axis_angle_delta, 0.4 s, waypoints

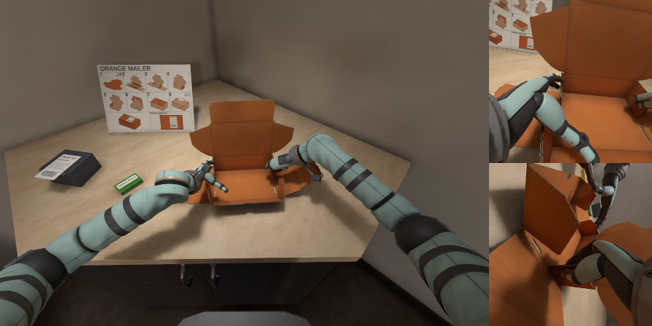R 576 -109 41, 43 4 -90, -3 100 3, 0, tips 13 34 104, 17 44 105, 4 45 105. L 513 76 76, 24 -72 -65, -90 -42 13, 81, tips 13 31 89, 22 -111 89, 3 -110 91. Base. Head 0 41. Camera 103 0 542, 72 0 -70, 0 -100 0

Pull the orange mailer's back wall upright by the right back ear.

right position: 0.2 -0.1 1.3; rotation: -0.06 0.95 -0.31 0.3; gripper: 0.3; thumb: 0.0 -0.3 0.0; index: 0.0 0.3 0.0; middle: 0.1 0.3 0.0
left position: 0.1 -0.1 -0.4; rotation: -0.35 0.93 -0.11 1.4; thumb: 0.0 0.0 0.0; index: -1.1 0.3 0.2; middle: 0.0 0.0 0.0
base: 0.0 0.0 0.0
